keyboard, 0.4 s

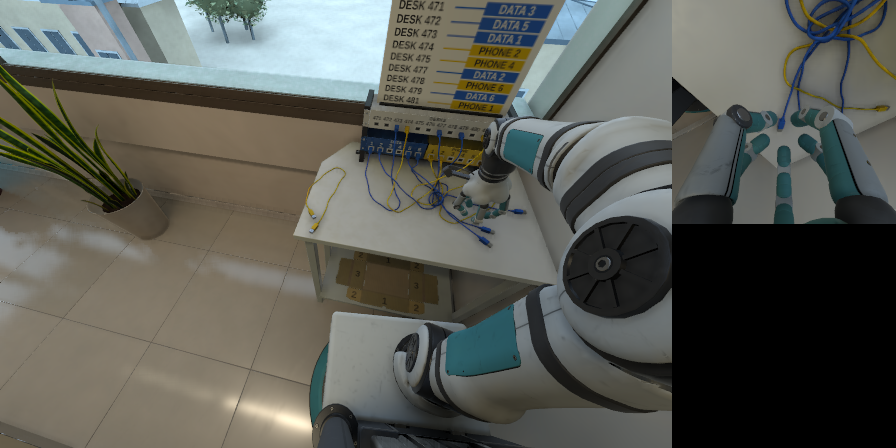R 401 497 407, 25 97 6, 97 -25 -4, 38, tips 0 -27 147, 25 -8 147, 16 22 146, -16 22 147, -25 -8 146. Base. Camera 616, 0 81 59, 100 0 0

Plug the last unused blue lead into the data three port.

> d59 f38 s18 k7 e25 j6
